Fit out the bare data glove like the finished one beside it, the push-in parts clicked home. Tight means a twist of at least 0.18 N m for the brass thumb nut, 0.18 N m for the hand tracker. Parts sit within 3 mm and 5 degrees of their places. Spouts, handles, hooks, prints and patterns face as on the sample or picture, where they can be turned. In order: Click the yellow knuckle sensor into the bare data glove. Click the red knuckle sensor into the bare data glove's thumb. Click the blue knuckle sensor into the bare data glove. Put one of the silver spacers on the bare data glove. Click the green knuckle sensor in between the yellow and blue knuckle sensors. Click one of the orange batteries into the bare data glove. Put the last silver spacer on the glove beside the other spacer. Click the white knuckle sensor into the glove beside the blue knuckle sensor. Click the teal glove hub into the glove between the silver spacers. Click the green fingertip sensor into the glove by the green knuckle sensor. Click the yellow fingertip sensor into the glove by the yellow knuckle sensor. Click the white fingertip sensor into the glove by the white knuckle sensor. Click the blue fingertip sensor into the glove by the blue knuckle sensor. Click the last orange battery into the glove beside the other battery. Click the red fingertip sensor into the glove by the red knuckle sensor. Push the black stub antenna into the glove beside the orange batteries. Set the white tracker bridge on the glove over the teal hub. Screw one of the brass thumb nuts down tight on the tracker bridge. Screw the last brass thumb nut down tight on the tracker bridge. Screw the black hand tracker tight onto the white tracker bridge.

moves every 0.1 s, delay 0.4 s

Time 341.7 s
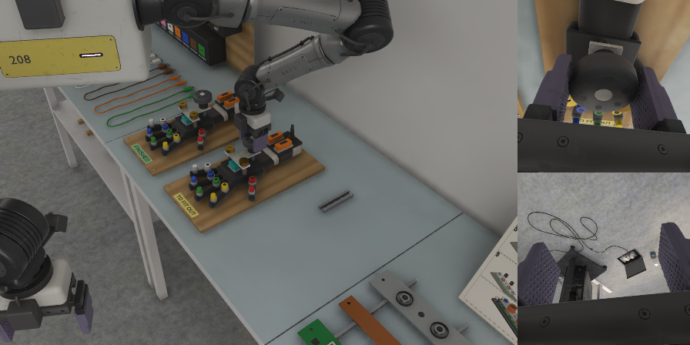C542 R425657348500600500599500510094e347620372 L495712519499600500538500407055e554615494

L500500501500561500500e500504494
L500500501500562500500
L500500501500562500500
L501500501500561500500
L501500501500557500500
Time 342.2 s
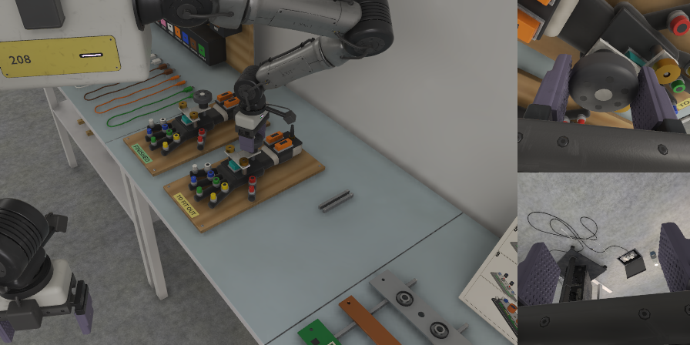C542 R425657348500600500599500510094e347620372 L495713519500600501445500417055e554616493

L501500501500537500500
L501500501500516500500
hold
hold
L501500501500516500500
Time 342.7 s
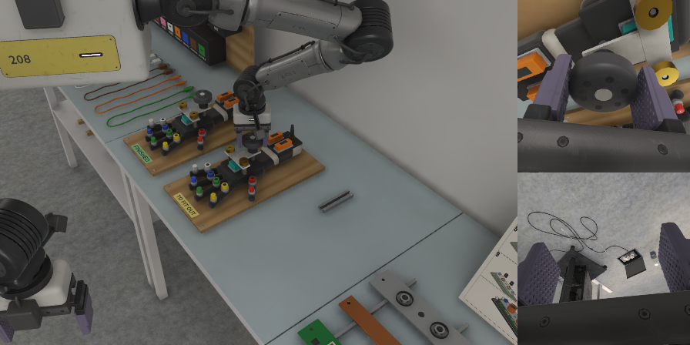C542 R425657348500600500599500510094e347620372 L495713519500600500401500515055e554618490

L501500501500533500500e500503494
L501500501500542500500
L501500501500543500500
L501500501500543500500
L501500501500543500500
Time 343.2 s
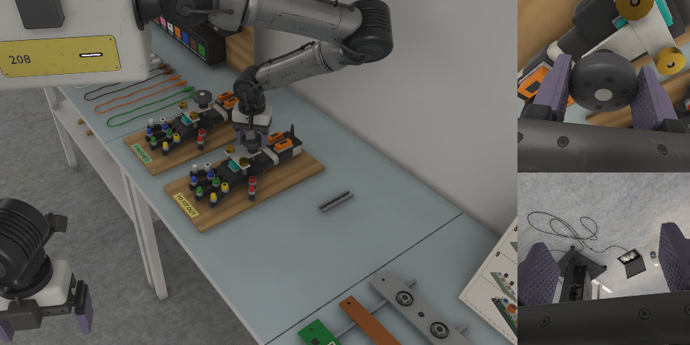C542 R425657348500600500599500510094e347620372 L495713519500600500407500536055e554619489

L501500501500543500500
L501500501500541500500
L501500501500528500500
hold
hold
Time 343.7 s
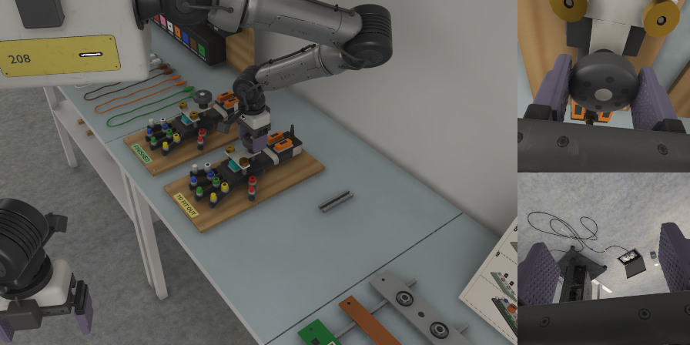C542 R425657348500600500599500510094e347620372 L495713519500600500456500590055e554620487

hold
L501500501500502500510
L501500501500502500508
hold
hold
hold
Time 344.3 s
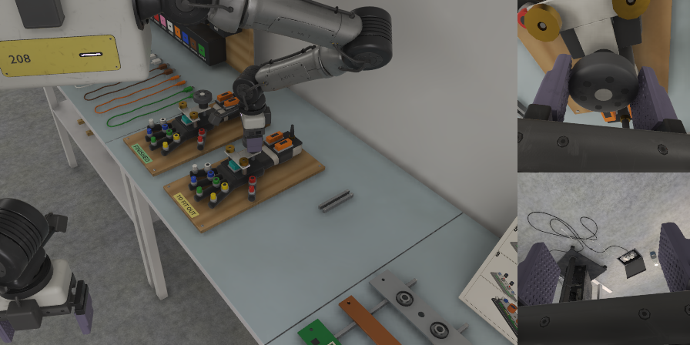C542 R425657348500600500599500510094e347620372 L495713519500600500485500599055e554620486

hold
hold
hold
hold
L500491500
L500482500500500500530
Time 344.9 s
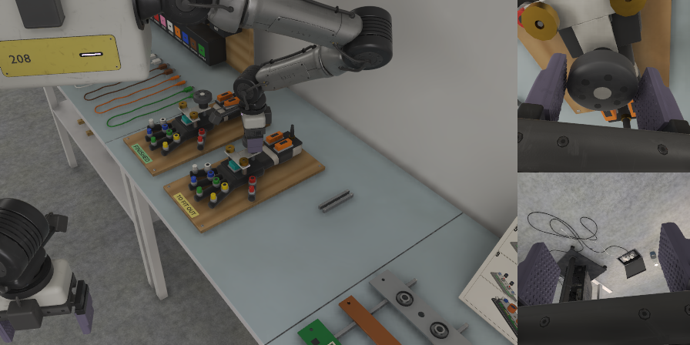C542 R425657348500600500599500510094e347620372 L495713519500600500486500599063e554620486

L501470500
L500462500
L500458500
L500459500
L500468500
L500478500
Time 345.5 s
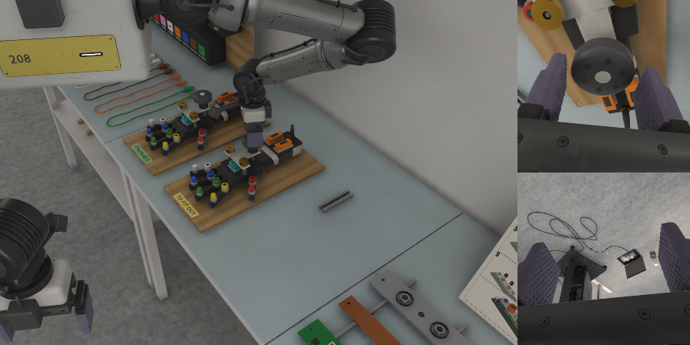C542 R425657348500600500599500510094e347620372 L495706519500600500486500599063e556615487

L500489500
hold
hold
hold
L500500500
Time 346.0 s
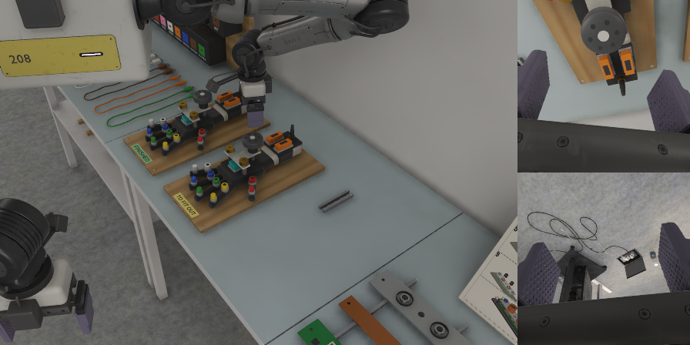C542 R425657348501600500599499510094e347620372 L495688519500600500486500599093e559601488

hold
hold
hold
hold
hold
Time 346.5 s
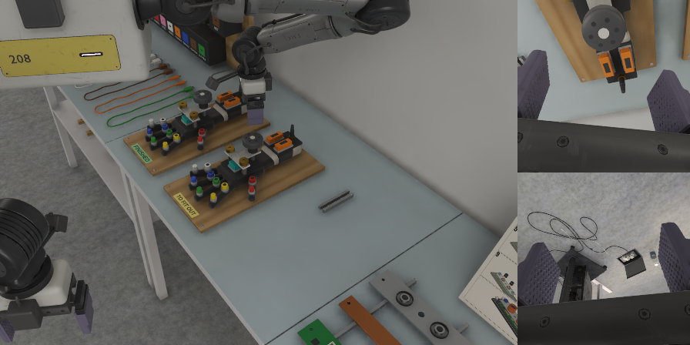C542 R425657348500600500599500510094e347620372 L495687519500600500486500599093e559600488

hold
hold
hold
hold
hold
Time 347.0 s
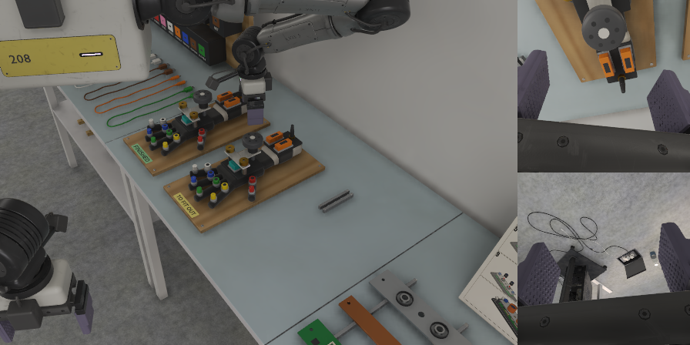C542 R425657348500600500599500510094e347620372 L495687519500600500486500599093e559600488

done
